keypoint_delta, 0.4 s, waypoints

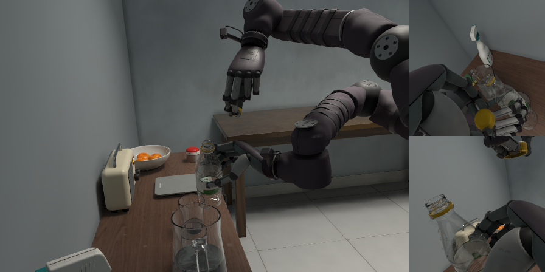R -9 326 812, -87 48 12, -15 -49 86, 49, tips 17 9 140, 21 73 141, 4 74 140, -12 72 136, -28 69 120. L 68 178 851, -9 99 11, 38 -7 92, 23, tips 15 -22 140, 23 -61 140, 6 -59 140, -9 -36 57, -23 -36 51. Camera 1358, -2 27 96, 100 6 0

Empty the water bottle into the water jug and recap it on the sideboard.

R548513568483465494498502481t500531494i499481495m500491498r500496499l500500500 L503519497483496501497497529t502480495i498515494m500506498r500500500l500501501
